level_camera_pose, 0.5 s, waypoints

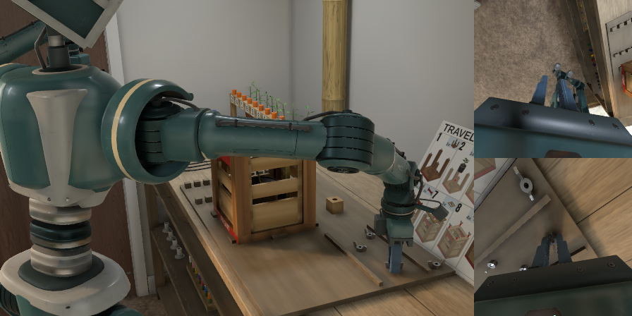R 314 609 998, -1 100 0, -10 0 -99, 16. L -470 310 1442, 0 100 -1, 94 0 -34, 22. Base. Camera 638, -1 33 94, 100 4 0
R578652499499600500490500401016 L383577610500600499594500466022 B500500500

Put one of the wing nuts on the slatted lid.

R574634506500600501493500400000
